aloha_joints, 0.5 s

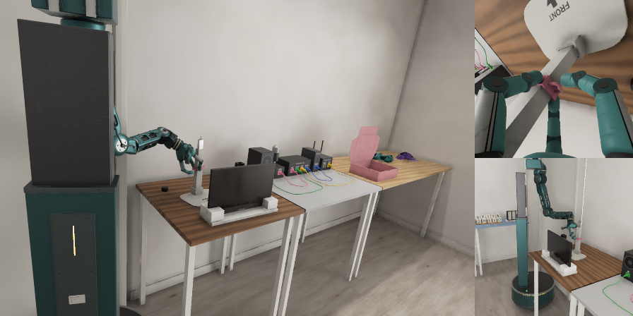R joints 45 12 85 -55 -63 -82, 367 -430 930, 27 -49 -83, 55 79 -28, 33, tips 0 -27 152, 17 10 150, -24 14 152. Torso joints 796. Base. Camera -1034 -208 1408, 92 -29 -27, -27 -96 11
[0.781, 0.215, 1.476, -0.958, -1.097, -1.426, 0.22, 0.000, -0.027, 0.152, 0.017, 0.010, 0.150, -0.024, 0.014, 0.152, 0.796, 0.000, 0.000, 0.000]

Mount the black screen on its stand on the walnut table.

[0.781, 0.216, 1.410, -0.985, -1.062, -1.367, 0.12, 0.000, -0.022, 0.150, 0.017, 0.010, 0.150, -0.019, 0.010, 0.150, 0.797, 0.000, 0.000, 0.000]
